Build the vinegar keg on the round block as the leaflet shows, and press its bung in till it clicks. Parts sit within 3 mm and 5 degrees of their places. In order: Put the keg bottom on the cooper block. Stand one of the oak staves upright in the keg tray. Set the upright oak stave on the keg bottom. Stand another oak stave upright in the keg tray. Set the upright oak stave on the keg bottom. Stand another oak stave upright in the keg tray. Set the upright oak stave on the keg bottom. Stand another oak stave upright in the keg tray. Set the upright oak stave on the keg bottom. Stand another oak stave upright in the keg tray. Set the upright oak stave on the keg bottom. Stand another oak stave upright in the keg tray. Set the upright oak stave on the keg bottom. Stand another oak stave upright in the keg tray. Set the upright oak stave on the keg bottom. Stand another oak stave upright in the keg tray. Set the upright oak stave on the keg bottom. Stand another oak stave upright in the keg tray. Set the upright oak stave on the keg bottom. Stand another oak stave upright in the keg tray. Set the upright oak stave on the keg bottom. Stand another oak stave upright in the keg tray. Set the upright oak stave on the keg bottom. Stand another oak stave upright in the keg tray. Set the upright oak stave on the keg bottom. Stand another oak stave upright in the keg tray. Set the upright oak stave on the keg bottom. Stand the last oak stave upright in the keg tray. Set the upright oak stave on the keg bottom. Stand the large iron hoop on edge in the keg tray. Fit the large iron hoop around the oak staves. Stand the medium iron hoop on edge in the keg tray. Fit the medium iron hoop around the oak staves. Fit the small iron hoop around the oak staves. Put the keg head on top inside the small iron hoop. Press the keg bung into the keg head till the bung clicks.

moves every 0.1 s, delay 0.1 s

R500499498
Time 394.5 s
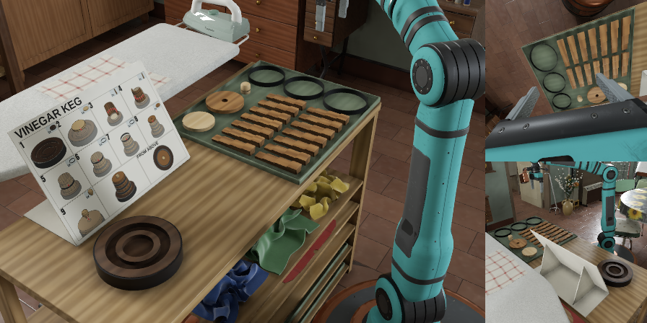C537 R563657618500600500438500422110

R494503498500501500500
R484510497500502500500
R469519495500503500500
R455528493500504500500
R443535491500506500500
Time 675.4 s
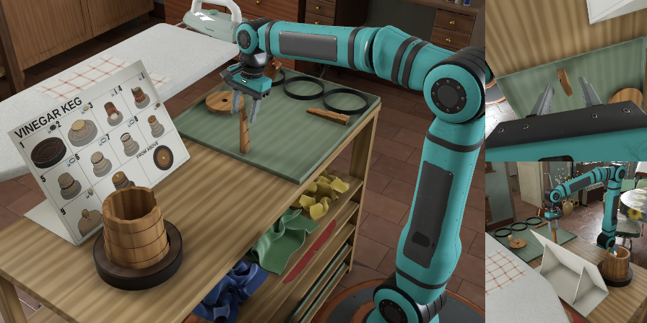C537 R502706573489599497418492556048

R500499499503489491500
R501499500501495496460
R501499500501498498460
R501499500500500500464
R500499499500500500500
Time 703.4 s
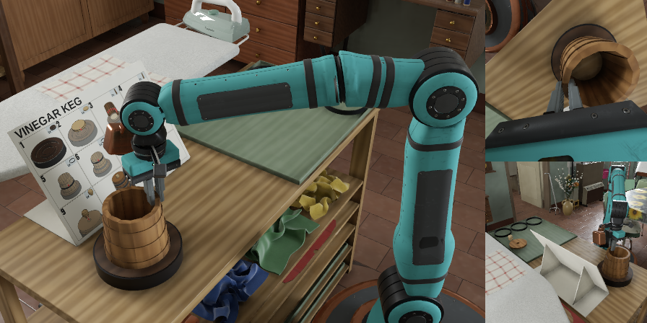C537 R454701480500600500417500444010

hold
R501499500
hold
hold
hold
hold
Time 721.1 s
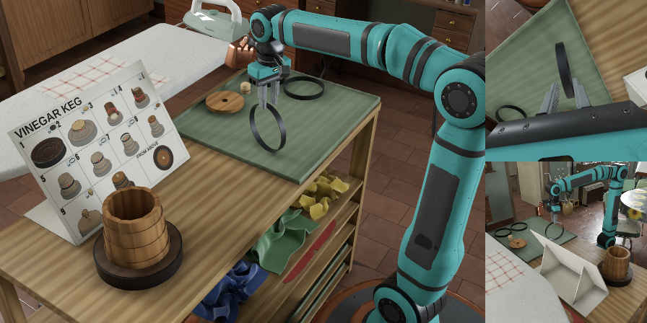C537 R519698576500600500420500440027

R500503499
R500503499
hold
hold
R501499499500500500473
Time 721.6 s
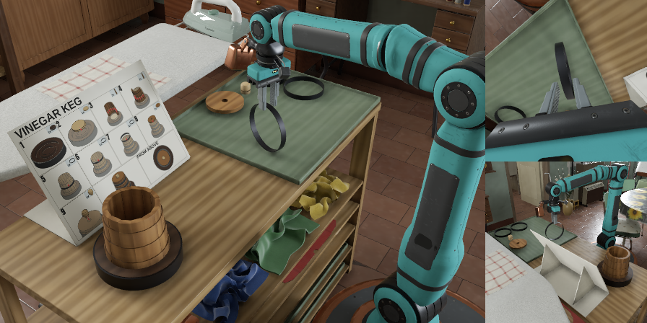C537 R519699576500600500420500440027

hold
hold
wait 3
R501486499
R500474498
R494462489503498499500
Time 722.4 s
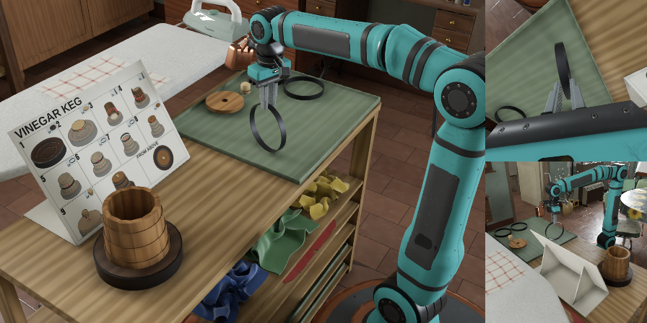C537 R519699576500600500420500440015

R487460478507496497500
R477468463512493495500
R471478453516491494500
R467488446518489494500
R466492443519489494500
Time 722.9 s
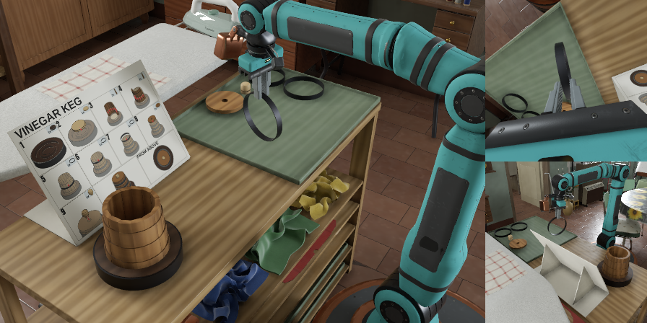C537 R513686567505599511424511436015

R466493442519489494500
R466494442518489494500
R466495442518489494500
R466495442519489493500
R466496441519489493500
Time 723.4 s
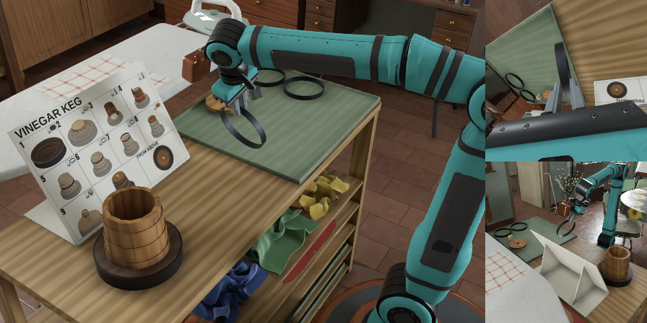C537 R498683544510592538437536431015

R467497441520489493500
R467498441520488493500
R467498441520488493500
R467499442520488493500
R468499442520489492500
